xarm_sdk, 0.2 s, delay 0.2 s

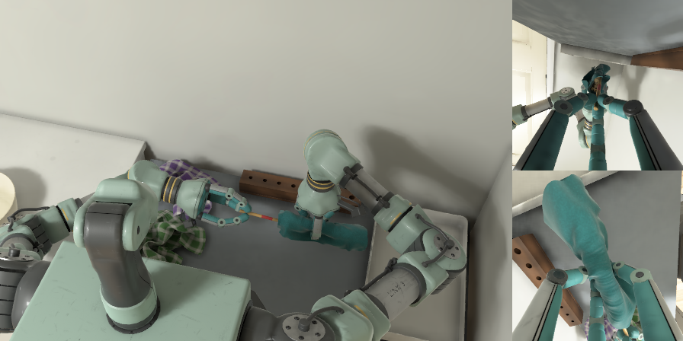R 491 -185 100, -1 0 -100, -65 76 1, 9, tips 0 -11 145, 15 10 146, -9 2 144. L 483 -25 112, 0 -99 -15, 77 9 -63, 2, tips 0 8 147, 9 -5 148, -8 -4 147. Camera -302 -239 1205, 63 15 -76, 24 -97 0
right.set_servo_cartesian([490.9, -185.1, 100.2, 179.4, -0.5, -139.6])
right.set_gripper_position(57)
right.move_thumb(0.0, -11.0, 145.2)
right.move_index(14.7, 9.9, 146.3)
right.move_middle(-9.2, 2.4, 144.4)
left.set_servo_cartesian([482.9, -25.0, 111.8, -103.6, 49.3, 169.4])
left.set_gripper_position(14)
left.move_thumb(0.0, 8.4, 147.1)
left.move_index(8.8, -5.0, 147.6)
left.move_middle(-8.2, -3.9, 147.4)

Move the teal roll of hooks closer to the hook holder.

right.set_servo_cartesian([490.9, -185.2, 100.3, 179.4, -0.5, -139.6])
right.set_gripper_position(0)
right.move_thumb(0.0, -3.0, 141.2)
right.move_index(1.2, 0.6, 138.5)
right.move_middle(1.4, -0.8, 139.2)
left.set_servo_cartesian([484.3, -37.6, 108.9, -103.6, 49.3, 169.4])
left.set_gripper_position(0)
left.move_thumb(0.0, 0.6, 143.5)
left.move_index(-1.5, 1.4, 142.0)
left.move_middle(2.1, 1.9, 141.7)
